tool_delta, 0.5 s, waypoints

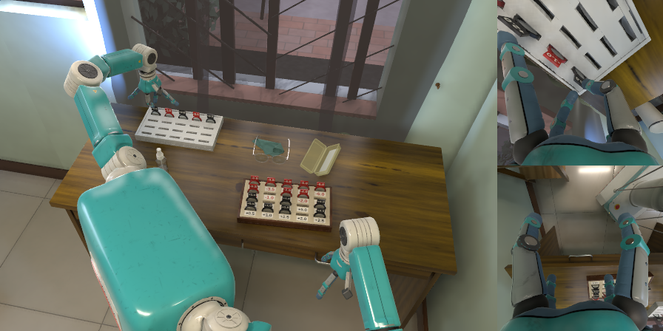R 239 1016 519, 0 100 0, -53 0 85, 126, tips 0 -73 123, 72 0 123, 0 72 123, -72 0 123. L -364 1111 1314, 0 100 -1, -20 -1 -98, 13, tips 0 13 124, 95 0 110, 0 -14 123, -94 0 110. Base. Camera 1197, 0 75 67, 100 0 0

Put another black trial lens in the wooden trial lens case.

R500500500500500500500i500500500 L500499522500500500487t500490500i502500498m500508500r498500499 B500500500
